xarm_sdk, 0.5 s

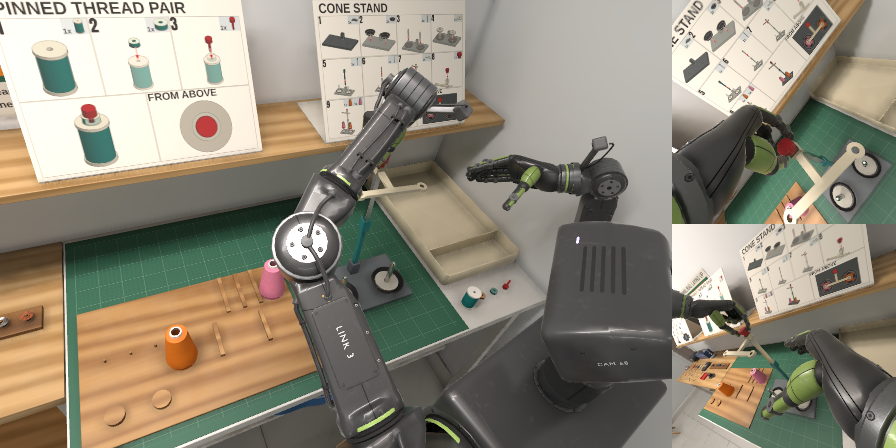R 358 -284 1183, 16 89 -42, 98 -18 0, 96, tips 15 -12 123, 21 106 124, 4 106 125, -13 107 122, -28 104 102. L 519 -117 1202, 1 0 -100, -85 53 -1, 6, tips 3 -32 124, 27 -62 125, 7 -45 69, -10 -41 62, -22 -41 56. Base. Camera 43 415 1681, 53 -48 -70, -56 -81 14
right.set_servo_cartesian([358.2, -284.4, 1182.6, 179.9, -65.3, 80.0])
right.set_gripper_position(850)
right.move_thumb(15.0, -12.0, 123.1)
right.move_index(21.1, 105.7, 124.2)
right.move_middle(4.0, 106.2, 125.3)
right.move_ring(-12.5, 106.7, 121.6)
right.move_little(-28.1, 104.4, 102.2)
left.set_servo_cartesian([518.9, -116.5, 1202.3, -179.4, 0.2, -122.2])
left.set_gripper_position(55)
left.move_thumb(2.9, -32.1, 123.7)
left.move_index(26.8, -62.0, 125.5)
left.move_middle(6.6, -44.7, 69.5)
left.move_ring(-9.8, -41.2, 62.1)
left.move_little(-21.7, -40.6, 55.9)
base.move(0.0, 0.0, 0.0)

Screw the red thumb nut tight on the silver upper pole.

right.move_thumb(14.9, -11.9, 123.1)
right.move_index(21.1, 105.6, 124.3)
right.move_middle(3.9, 106.2, 125.3)
right.move_ring(-12.6, 106.7, 121.6)
right.move_little(-28.2, 104.3, 102.2)
left.set_servo_cartesian([519.0, -116.5, 1202.1, -179.4, 0.2, -122.2])
left.set_gripper_position(72)
left.move_thumb(-2.1, -29.3, 124.2)
left.move_index(31.8, -64.2, 125.2)
left.move_middle(6.5, -44.8, 68.8)
left.move_ring(-9.9, -41.2, 61.9)
left.move_little(-21.5, -40.6, 55.9)
base.move(-0.1, 0.2, 0.0)
